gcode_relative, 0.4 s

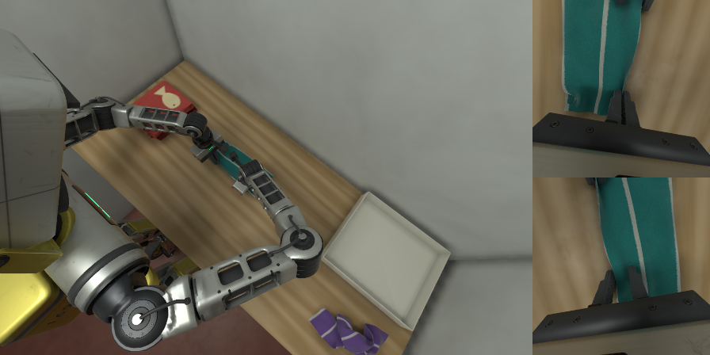R 432 -98 795, 6 20 -98, 100 3 7, 25. L 425 45 797, 2 -23 -97, -100 5 -3, 3. Base. Camera 216 -298 1653, 31 17 -94, 64 -77 8

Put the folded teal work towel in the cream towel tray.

T1 G91 G1 X3.0 Y-0.4 Z0.9 A0.3 B-1.5 C0.1 S17.7
T2 G91 G1 X0.0 Y0.0 Z0.0 A0.0 B0.0 C0.0 S4.4
